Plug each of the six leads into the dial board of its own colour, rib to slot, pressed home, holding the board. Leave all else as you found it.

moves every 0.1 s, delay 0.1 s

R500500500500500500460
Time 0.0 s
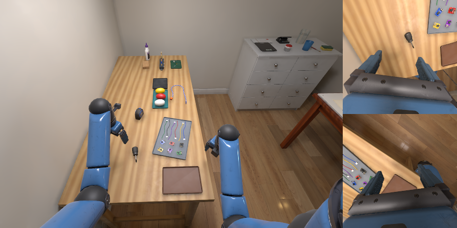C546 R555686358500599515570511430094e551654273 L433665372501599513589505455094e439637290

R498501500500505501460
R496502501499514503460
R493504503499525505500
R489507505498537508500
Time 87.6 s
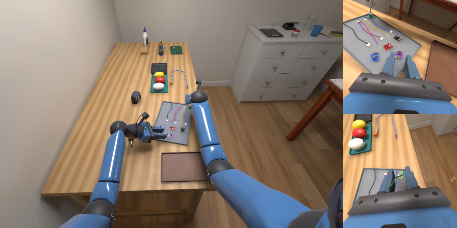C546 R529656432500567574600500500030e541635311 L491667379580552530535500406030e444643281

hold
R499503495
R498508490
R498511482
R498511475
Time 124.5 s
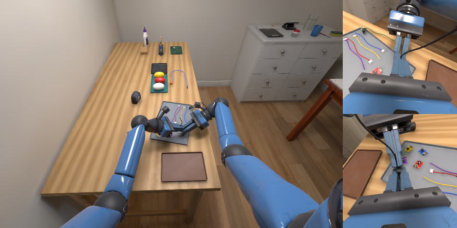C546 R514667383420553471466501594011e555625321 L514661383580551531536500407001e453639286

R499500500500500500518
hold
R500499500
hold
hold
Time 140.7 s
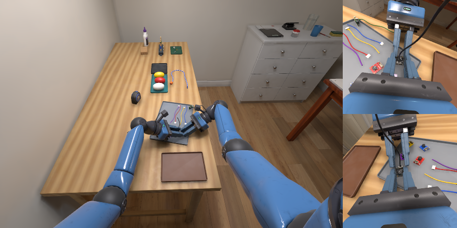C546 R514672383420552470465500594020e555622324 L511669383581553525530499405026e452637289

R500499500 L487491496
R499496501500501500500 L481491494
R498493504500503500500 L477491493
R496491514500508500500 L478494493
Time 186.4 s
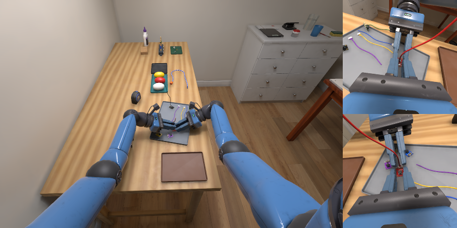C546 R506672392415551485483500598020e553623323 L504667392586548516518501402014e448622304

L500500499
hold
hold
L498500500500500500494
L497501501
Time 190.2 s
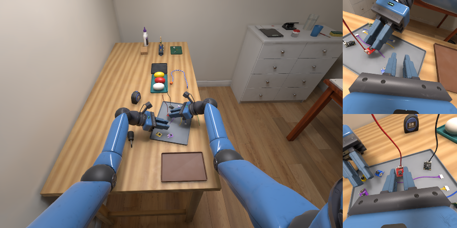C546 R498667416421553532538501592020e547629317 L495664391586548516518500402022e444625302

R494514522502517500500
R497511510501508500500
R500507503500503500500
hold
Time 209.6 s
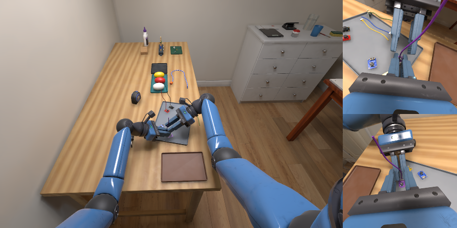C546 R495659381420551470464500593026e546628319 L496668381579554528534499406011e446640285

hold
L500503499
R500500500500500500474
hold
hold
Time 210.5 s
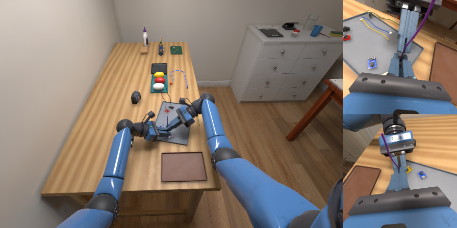C546 R495659381420551470464499593001e546628319 L496669382579554529534500406011e446641285

hold
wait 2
R500501501
hold
hold
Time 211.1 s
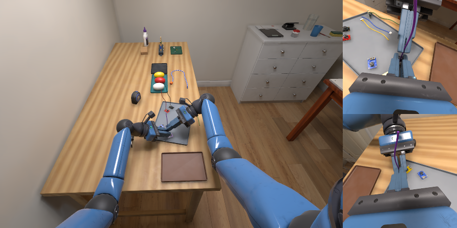C546 R495659381420551470464499593001e546628319 L496669382579554529534500406011e446641285

hold
L500500500500500500500
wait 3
L500500500500500500510
L500500500500500500505
hold
hold
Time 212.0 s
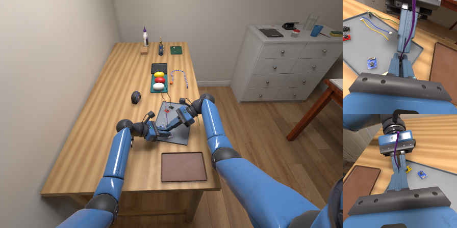C546 R495659381420551470464499593001e546628319 L496669381579554529534499406011e446641285

hold
hold
L500499500
L500497500
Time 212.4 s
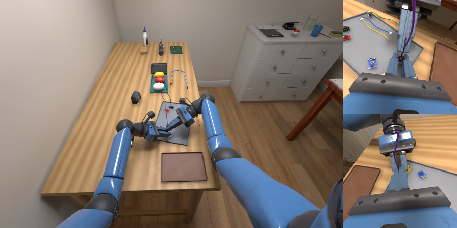C546 R495659381420551470464500593001e546628319 L496669381579554529534499406016e446641285

L500496499
hold
hold
hold
R500499501
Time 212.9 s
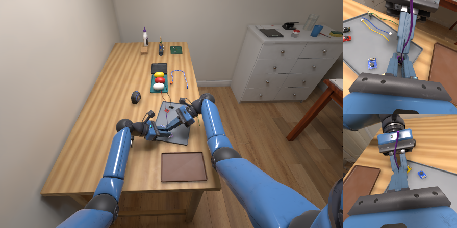C546 R495659381420551470464499593001e546628319 L496668381579554529534500406016e446641285

R499498502
hold
hold
hold
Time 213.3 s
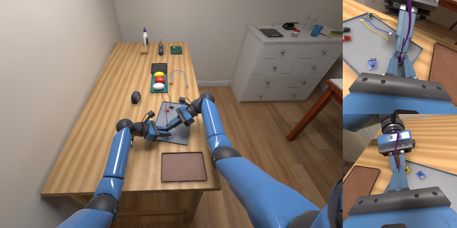C546 R495659382420551470464499593001e546627319 L496668381579554529534499406016e446641285

L501499500
L501499500500500501492
hold
hold
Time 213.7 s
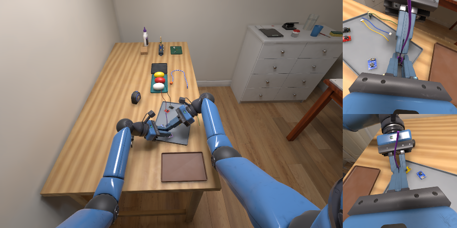C546 R495659382420551470464499593001e546627319 L497668381579554529534500406016e446641285

hold
hold
L500501500
L500502500
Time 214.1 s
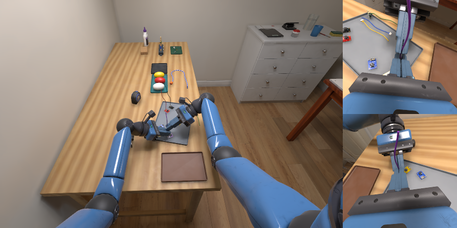C546 R495659382420551470464499593001e546627319 L497668381579554529534500406006e446641285

R500500500 L500503500
L499503499
L499503499
hold
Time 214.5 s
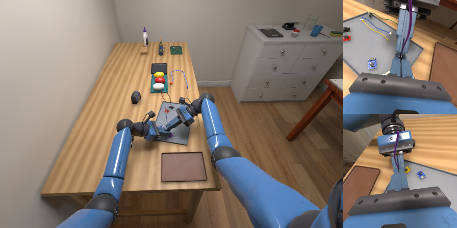C546 R495659382420551470464499593001e546627320 L496669381579554529534500406006e446640285

hold
hold
hold
L500497500
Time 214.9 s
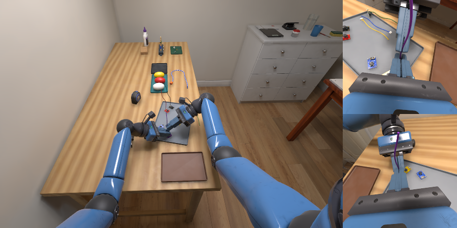C546 R495659382420551470464499593001e546627320 L496669381579554529534500406006e446641285

L500495500500500500511
hold
hold
hold
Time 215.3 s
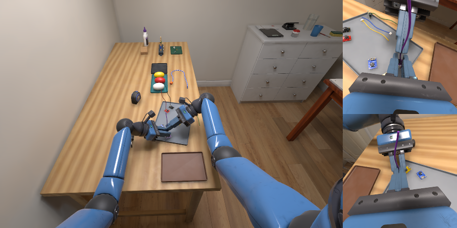C546 R495659382420551470464499593001e546627320 L496668381579554529534500406017e446641285

hold
hold
R498500499 L498499499
R495500498 L496499498
R494499498 L495500497
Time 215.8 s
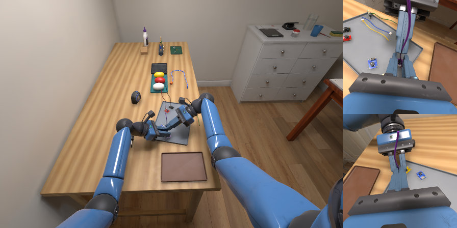C546 R494659381420551470464499593001e546627319 L496668381579554529534500406017e446641285

R496499498 L496500497
R498500499
hold
L500499500
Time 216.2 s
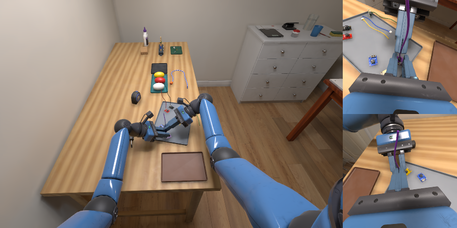C546 R492659381420551470464499593001e545628319 L494668380579554529534500406017e446641284

hold
hold
L500500500
R500499500
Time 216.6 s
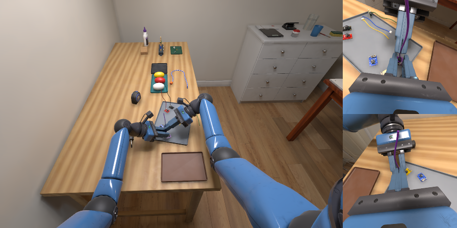C546 R492659381420551470464499593001e545627319 L494668380579554529534500406017e445641284

R500498500
R499498499
hold
hold
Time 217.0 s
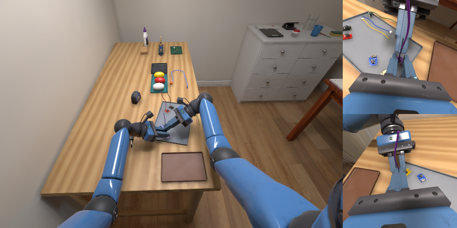C546 R492659381420551470464499593001e545628319 L494668380579554529534500406017e445641284

hold
L500500500500500500483
hold
hold
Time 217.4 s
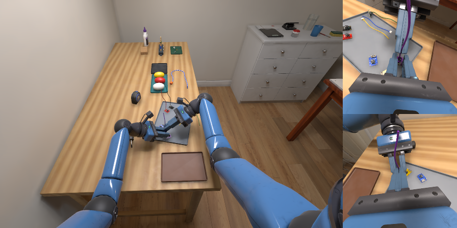C546 R492659381420551470464499593001e545628319 L494668380579554529534500406017e445641284

hold
hold
hold
R500499500500500500529
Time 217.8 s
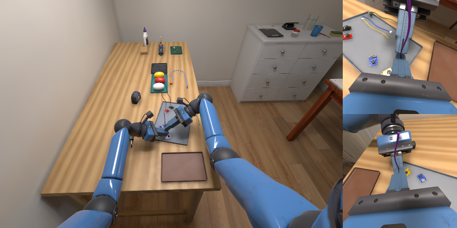C546 R492659381420551470464499593001e545628319 L494668381579554529534500406001e445641284

hold
hold
L500500499
hold
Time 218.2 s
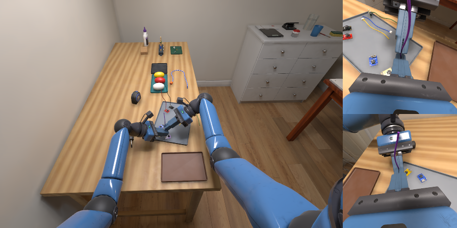C546 R492658381420551470464500593008e545628319 L494668380579554529534500406001e445641284

hold
R501500500
R505500501
R511500502500499500500
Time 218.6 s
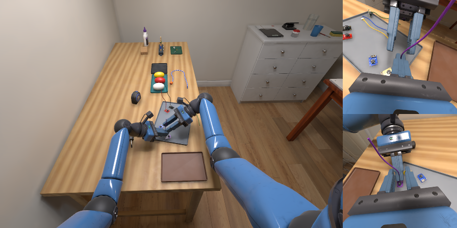C546 R493658381420551470464499593029e545627319 L494668380579554529534500406001e445641284

R515504503
R517508504500499500500
R513512502500498499500
R508515500500498499500
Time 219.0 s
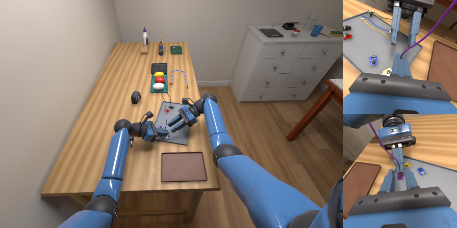C546 R499661382420551468463500593029e548626321 L494668380579554529534500406001e445641284

R502515499
R498513499
R497508498
R498503499
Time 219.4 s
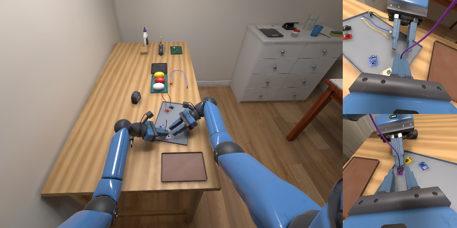C546 R500667382421552467461500592029e548624322 L494668380579554529534500406001e445641284

hold
hold
hold
hold
R498502497499509503500
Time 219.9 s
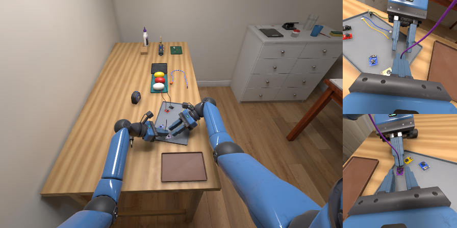C546 R499668382421552467461500592029e548624322 L494668380579554529534500406001e445641284

R496503494498517505500
R496505493498513504500
R496506496
R496507499500501501500
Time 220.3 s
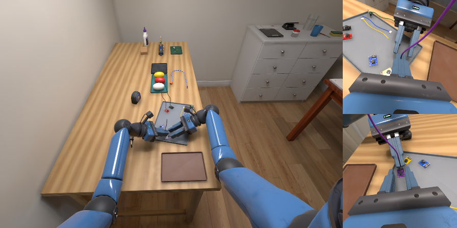C546 R498669380414547480477500597029e549634313 L494668380579554529534500406001e445641284

R497507500
R499505500
R500502499500500500470
hold
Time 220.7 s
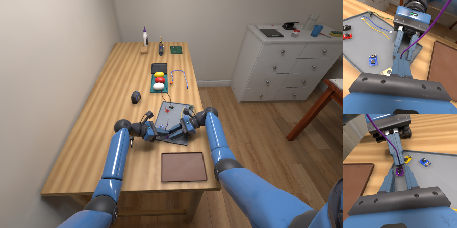C546 R497672380414547480478500598029e549634312 L494668380579554529534500406001e446641284

hold
hold
hold
hold
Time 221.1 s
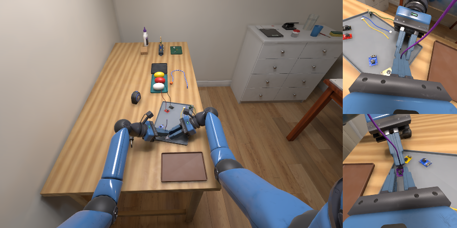C546 R497672380414547480478500598021e549635312 L494668380579554529534500406001e445641284

hold
hold
L500499499502500497500
L499499499504500495500
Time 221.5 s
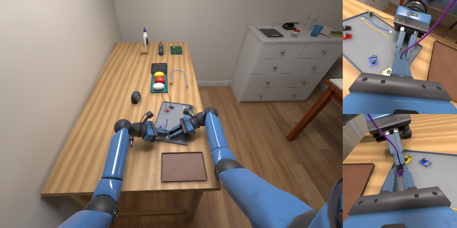C546 R497672380414547480478500598020e549635312 L494668380579554529534500406001e445641284

L499500499
L500502499501500499500
L500503500501500499500
L500503500
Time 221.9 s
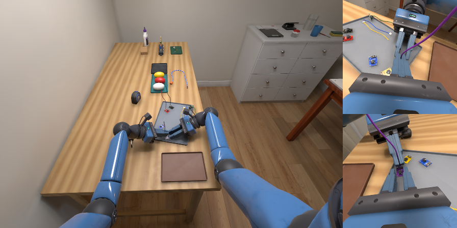C546 R497672380414547480478500598020e549635312 L494668380582549531534502406001e445642282

L499503499
hold
hold
hold
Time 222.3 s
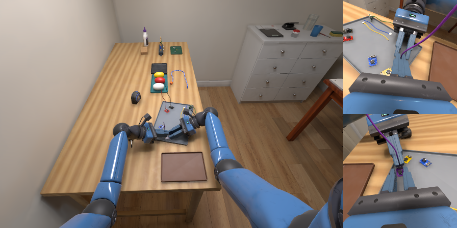C546 R497672380414547481478500598020e549635312 L494668380582548531534502406001e445642282

hold
L499502499
L499503499
L498504499
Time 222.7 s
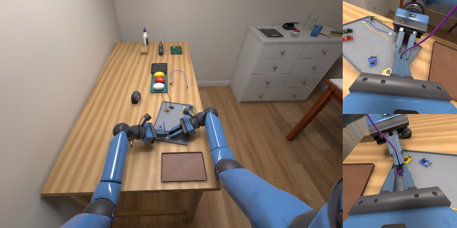C546 R497672380414547481478500598020e549635312 L494668380582548531534502406001e445643282

L498505499
L499506499
hold
hold
